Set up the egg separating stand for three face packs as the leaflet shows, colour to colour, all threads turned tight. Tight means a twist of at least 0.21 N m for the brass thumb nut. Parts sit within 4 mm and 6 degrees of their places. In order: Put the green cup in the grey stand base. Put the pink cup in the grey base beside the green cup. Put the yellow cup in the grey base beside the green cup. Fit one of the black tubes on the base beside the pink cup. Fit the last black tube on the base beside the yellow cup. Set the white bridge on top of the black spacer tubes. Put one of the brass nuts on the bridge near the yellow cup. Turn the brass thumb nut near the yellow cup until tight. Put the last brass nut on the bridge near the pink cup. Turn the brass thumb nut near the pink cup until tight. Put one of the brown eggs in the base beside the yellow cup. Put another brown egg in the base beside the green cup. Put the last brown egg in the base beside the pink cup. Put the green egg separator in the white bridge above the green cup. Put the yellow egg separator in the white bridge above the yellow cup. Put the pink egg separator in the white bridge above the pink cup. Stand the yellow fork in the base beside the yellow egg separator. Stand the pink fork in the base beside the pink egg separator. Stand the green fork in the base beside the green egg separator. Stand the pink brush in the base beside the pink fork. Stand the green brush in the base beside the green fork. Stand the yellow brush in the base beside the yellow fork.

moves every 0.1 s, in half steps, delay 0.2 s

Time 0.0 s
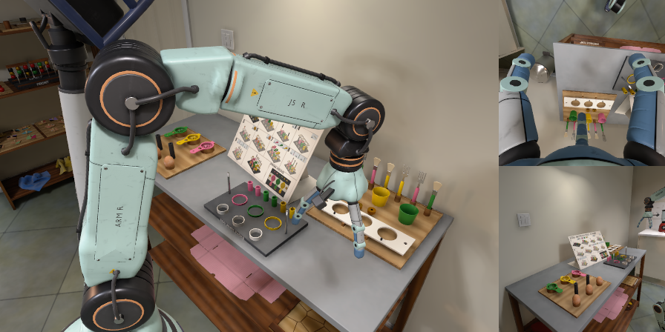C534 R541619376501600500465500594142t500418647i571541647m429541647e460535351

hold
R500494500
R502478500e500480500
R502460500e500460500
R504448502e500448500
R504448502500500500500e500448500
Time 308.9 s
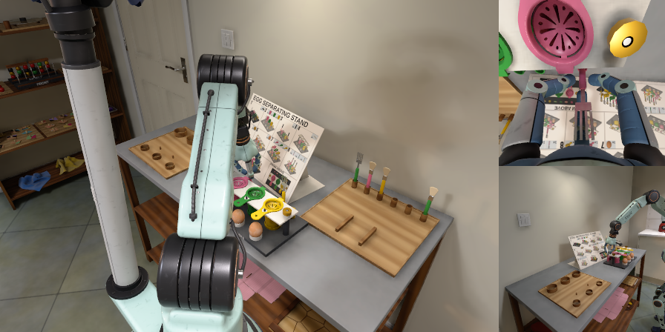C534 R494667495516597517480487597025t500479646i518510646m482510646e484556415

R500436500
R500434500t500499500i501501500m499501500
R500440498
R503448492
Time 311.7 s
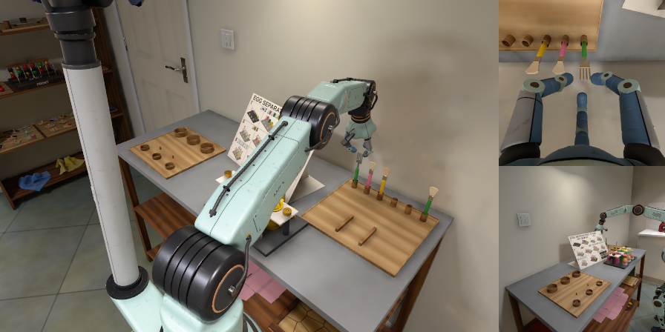C534 R593647498525594525473482595032t500476646i521512646m479512646e528578411

hold
hold
R500514502500502498500
R500530502
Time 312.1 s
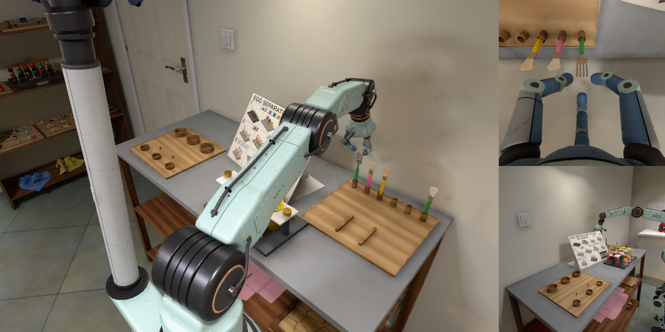C534 R593646500526593526473481595032t500476646i521512646m479512646e528583412

R500552502500500498500
R500568500t500504500i497498500m504498500
R500578500
R500574500m503498500
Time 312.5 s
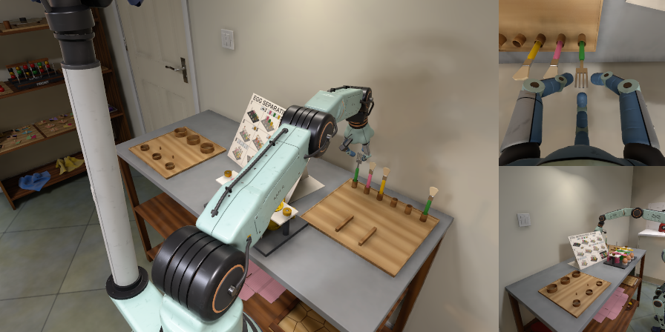C534 R593655500527593525473482595032t500476646i521512646m479512646e528585413

R500558500t500502499i498499499m502498499
R500538500t500505498i494496497m506496497
R500520498t500501500i499499500m501499500
R500506500t500503499i496498499m504498499
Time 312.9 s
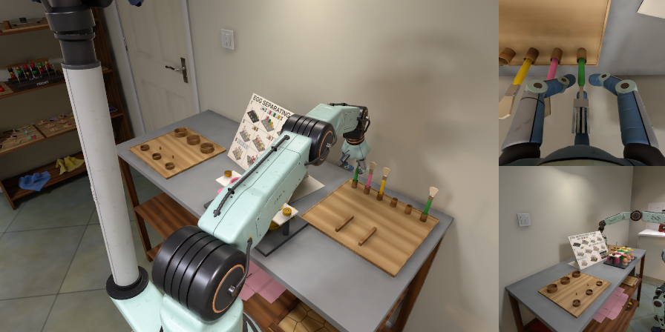C534 R593669500527593525473482595023t500481646i518510646m483510646e529591414

Rt500505498i494496497m507496497
Rt500498501i502501501m498501501
Rt500501502i500500502m500500502
Rt500496502m499500503
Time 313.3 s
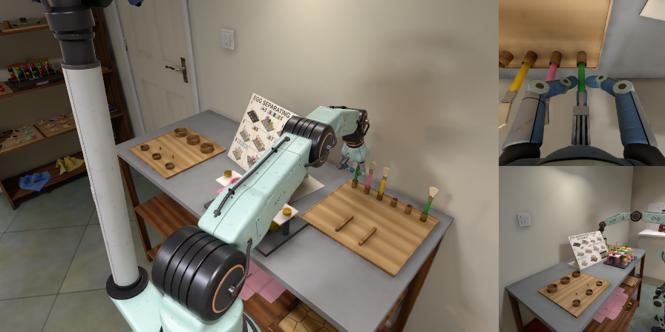C534 R593670500527593525473482595011t500485644i512507643m489506644e529592414

Rm502499501
Ri497498501m504498500
Ri496498500m505498500
Ri496498500m504498500
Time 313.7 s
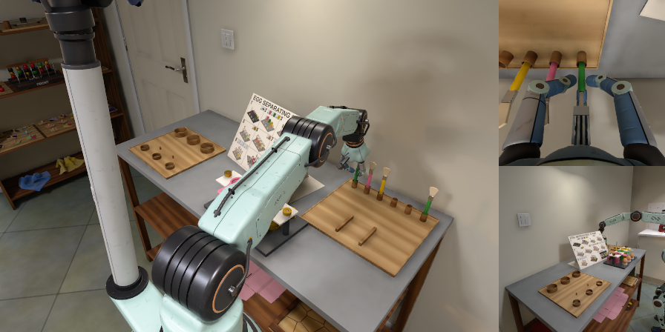C534 R593670500527593525473482595016t500482647i514508646m488507647e529592414

Ri495497500m504497500
Rm505497500
Ri496497500
Rt500502500i498499499m502499499
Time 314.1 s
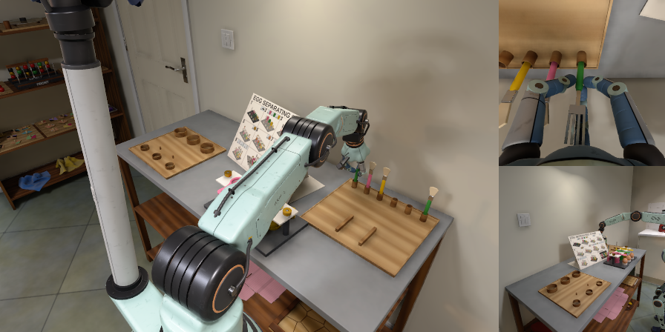C534 R593670500527593525473482595010t500481647i509505647m492504647e529592414

Rt500506498i494497496m505497496
Rt500509496i490495493m509495493
Rt500509496i489494493m511494493
Ri490494494
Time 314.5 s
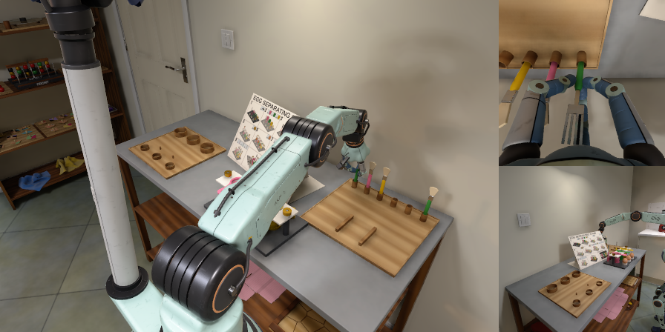C534 R593670500527593525473482595007t500482647i508505647m494504647e529592414

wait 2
Rt500504498i495497497m505497497
Rt500501500i499500500m500499500
Rt500498500i502501500m498501500
Rt500496500i504502500m496502500
Rt500491500i512506500m487508500
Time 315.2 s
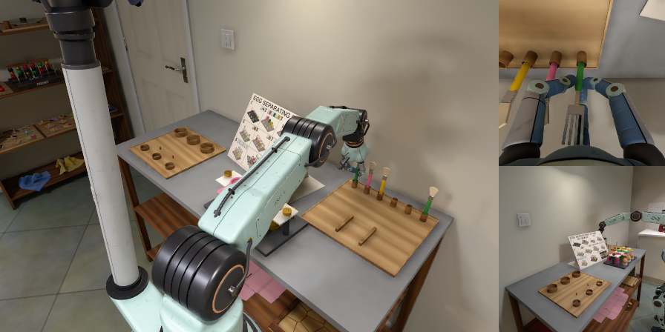C534 R593670500527593525473482595007t500482646i508505646m494504646e529592414

Rt500491500m487507500
Rt500498500
Rt500503500m496502500
hold
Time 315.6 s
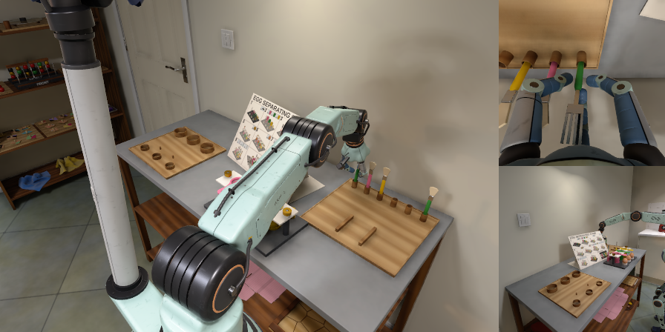C534 R593670500527593525473482595026t500474647i516509646m484509646e529592414

hold
hold
R500500496502500504500
R499500492503500510500
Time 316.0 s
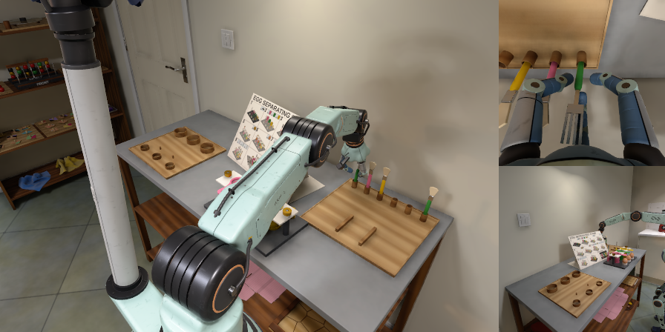C534 R593670500527593525473482595030t500477647i520511647m480511646e529592414

R501500490503498512500
R501502492503498510500
R502500496502498506500
hold
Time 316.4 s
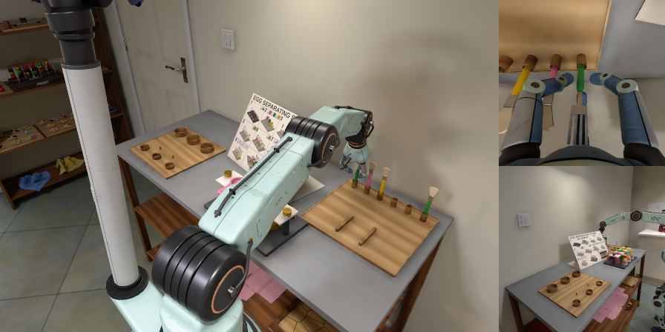C534 R593671499521594527474478594030t500477647i520511647m480511646e530592413

hold
Rt500505500i496497500m504498500
hold
Rt500505500i495498500m504498500
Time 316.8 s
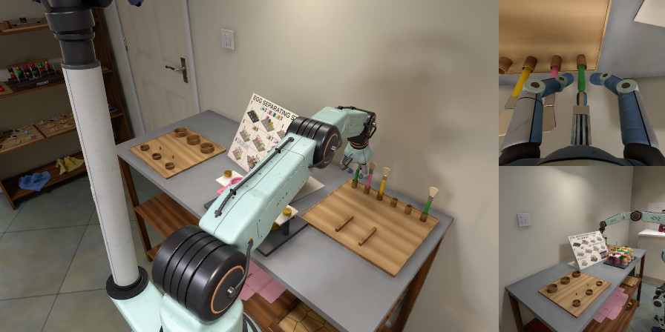C534 R593670499520594528474477594030t500477647i520511647m480511646e531592412

Rt500505500i495498500m504498500
Rt500505500i495498500m504498500
Rt500505500i495497500m504497500
Rt500505500i495497500m504497500
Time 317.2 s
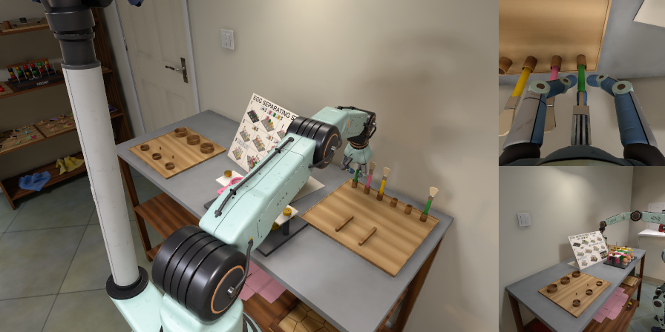C534 R593670499520594528474477594017t500484647i514509647m485509647e531592412

Rt500505500i495497500m504497500
Rt500501499i498499499m502499499
Rt500504497i494496496m506497496
Rt500507496i490494494m510494494
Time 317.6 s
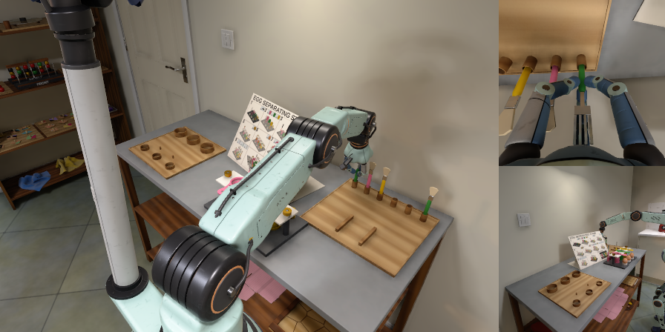C534 R593670499520594528474477594009t500488647i511507648m488507648e531592412

Rt500509496i489493493m511494494
Rt500508496
hold
hold
R500486500
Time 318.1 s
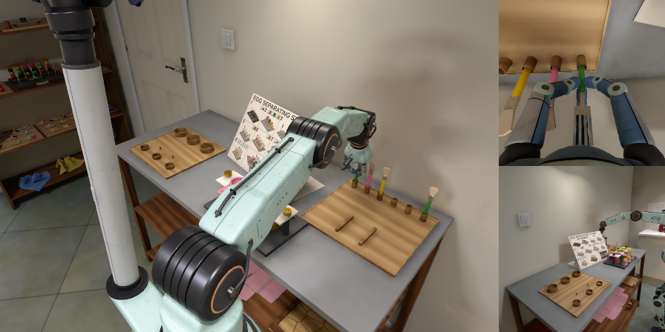C534 R593670499519594528474477594007t500488646i510506646m489506646e531592412

R500472500
R500456500
R500448498
R493452485498500500500
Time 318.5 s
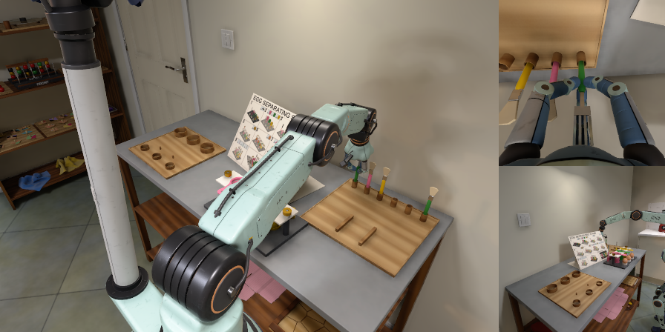C534 R593667498519594528474477594007t500488646i510506646m489506646e531590412

R481466469
R458472457496502502500
R434474451
R414474453496500502500
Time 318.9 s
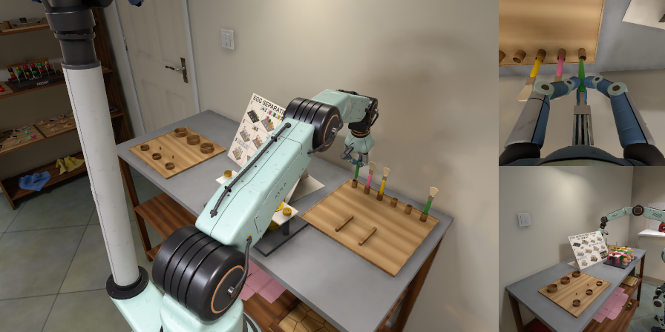C534 R590657494519594527474478594007t500488646i510506646m489506646e530579410

R406474456494500502500
R401474462492500503500
R399474466492500503500
R397474472
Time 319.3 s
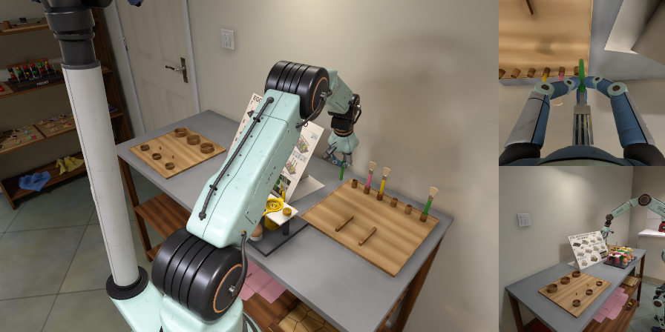C534 R572652484519595525475480595007t500488646i510506646m489506646e520557403

R396476476494502504500
R396478480494502504500
R394482485494500502500
R393492489494500502500
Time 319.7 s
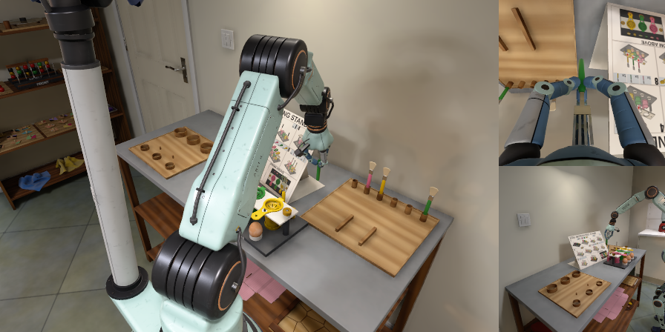C534 R550646478517596521476483596007t500488646i510506646m489506646e509544397

R395502493494500502500
R400510500494500502500
R404518506494500504500
R415534515
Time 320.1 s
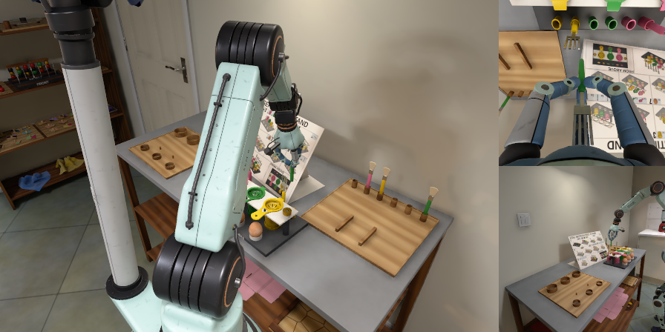C534 R527645475516597518476486596007t500488646i510506646m489506646e498537394

R431546520496500502500
R456542522
R478526520
R491512511500500502500
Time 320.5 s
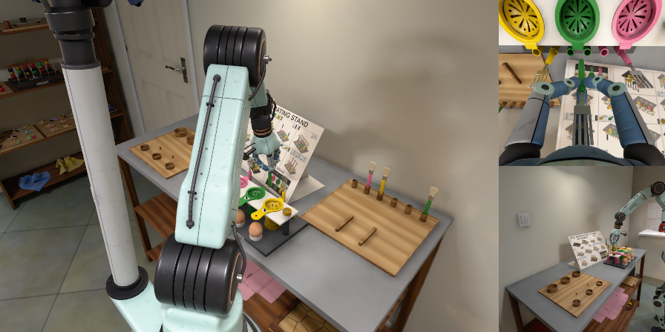C534 R510653478515598515476489596007t500488646i510506646m489506646e492539399

hold
hold
R500508500
R500518498502498502500
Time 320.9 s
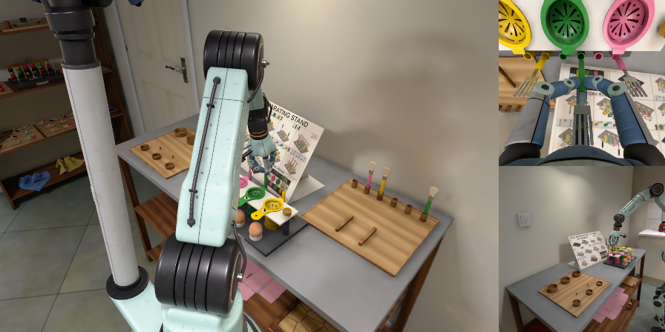C534 R508655480514598515476489597007t500488646i510506646m489506646e491542402

R500524498500496502500
R502522498
R500522498
R500524498
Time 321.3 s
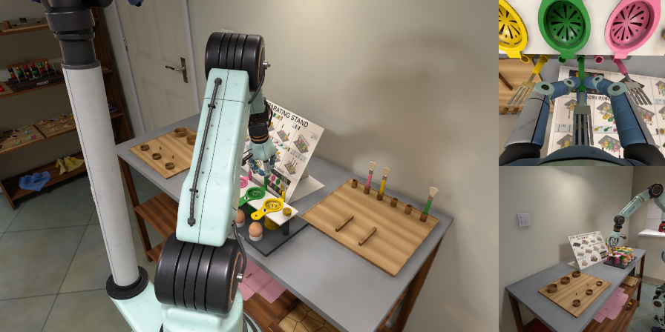C534 R508659480513598515475489596007t500488646i510506646m489506646e491543403

R500532500
R500538500502500500500
R500532500
R500520500
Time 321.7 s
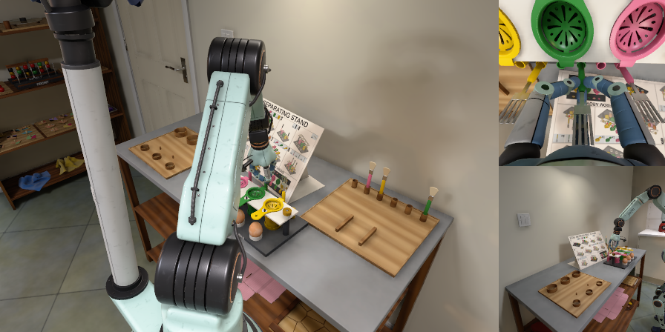C534 R508665480513598515475489596007t500488646i510506646m489506646e492546406

R500510500
hold
hold
Rt500504498i495496497m505497497
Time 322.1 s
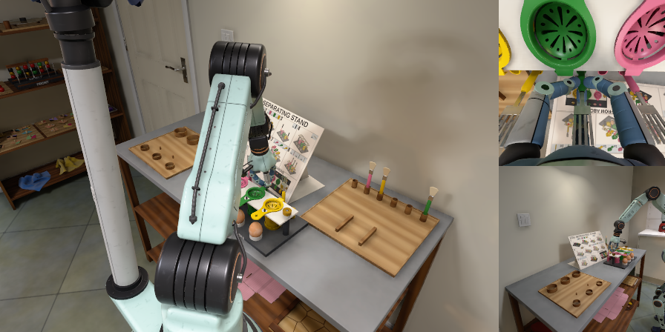C534 R508669480513598516475488596007t500488646i510506646m489506646e492548408

Rt500501500i499500500m501500500
Rt500498500i502501500m498501500
Rt500496500i503502500m496502500
Rt500494500i506503500m495503500
Rt500494500
Rt500497500
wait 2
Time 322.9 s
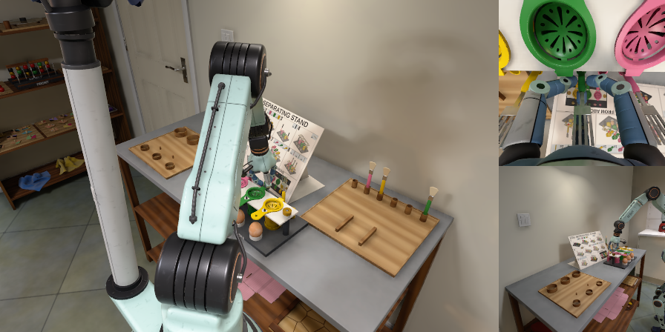C534 R508669480513598516475488596019t500482646i515509647m484509646e492548408

hold
hold
hold
hold
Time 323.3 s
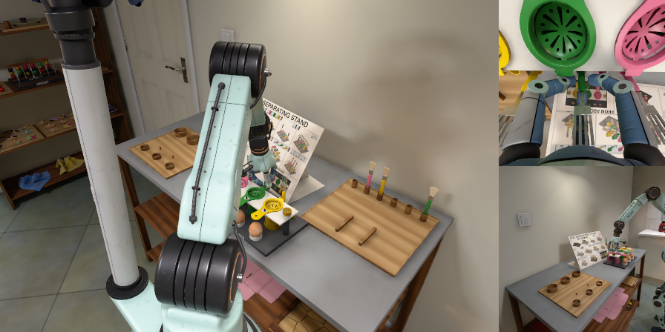C534 R508669480513598516475488596022t500481646i517510647m483509647e492548408

hold
hold
hold
hold
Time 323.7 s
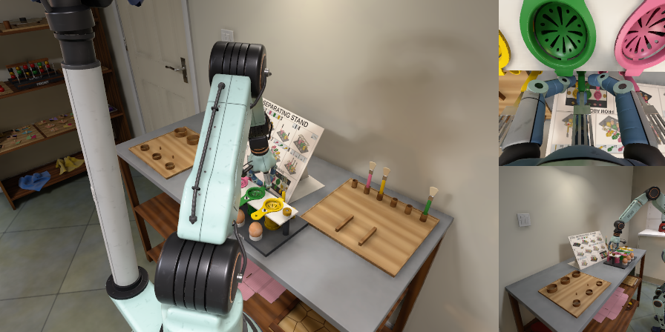C534 R508669480513598516475488596022t500481646i517510647m483509647e492548408

R500486500t500496500i503502500m497502500
R500470500i504502500m496502500
R500454500t500496500m497502500
R500444500
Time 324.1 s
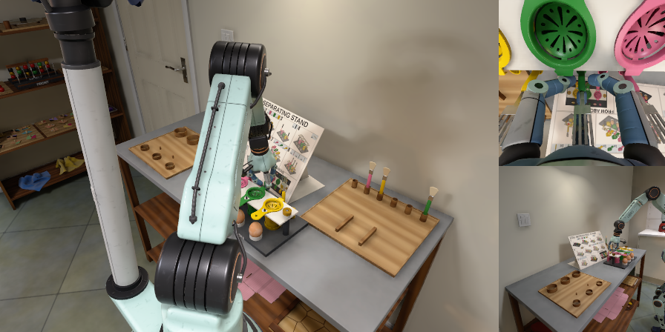C534 R508668480513598516475488596023t500480646i517510647m483510647e492548407

R500436500
R500434500
R500436502
R504442502t500498500i501501499m498501500
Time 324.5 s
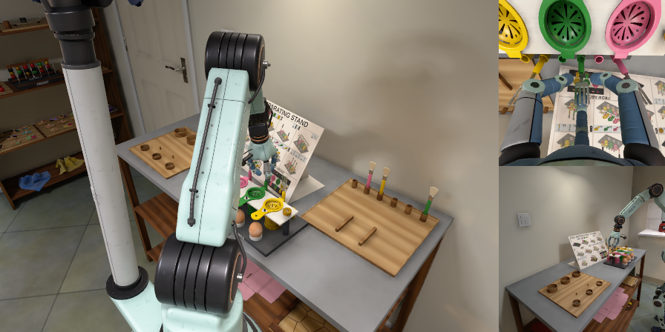C534 R508656480513598516475488596030t500477646i520512647m480512647e491542402

R520448502
R541454505500500498500t500499500i501501500
R565458507
R585458509502500498500
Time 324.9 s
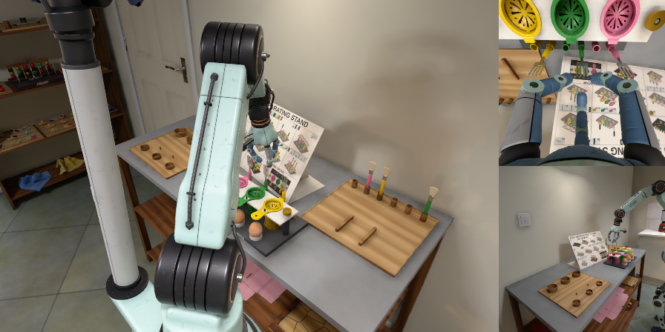C534 R510643480513598516475488596033t500475646i521512646m479512647e491537397

R597456510504500498500
R601454510504500496500
R601454512
R599456512502500496500
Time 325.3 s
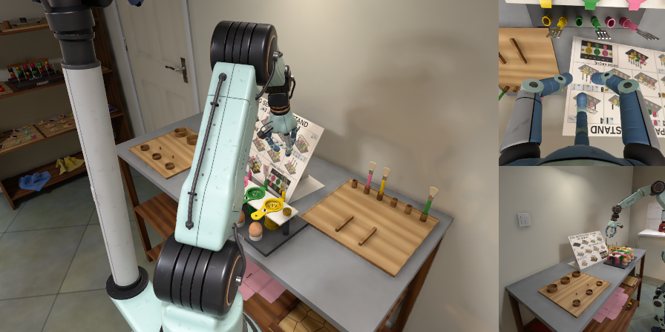C534 R526634482515597517474487596034t500475646i522513647m478513647e497537395

R599458512504500496500
R599464510504500496500
R595480510504502496500
R591498511
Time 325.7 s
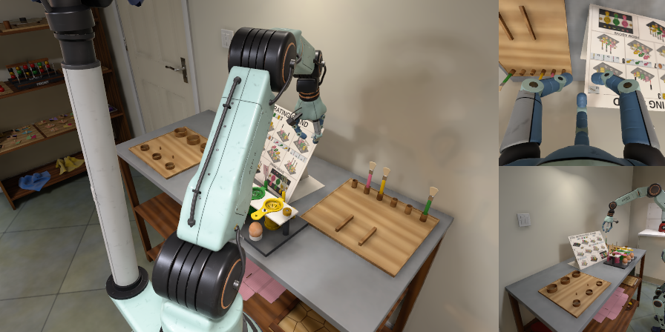C534 R548624485517597519474486595034t500475646i522513647m478513647e505541396

R583520509502500496500
R577540508504500496500
R577556508504500496500
R581566507
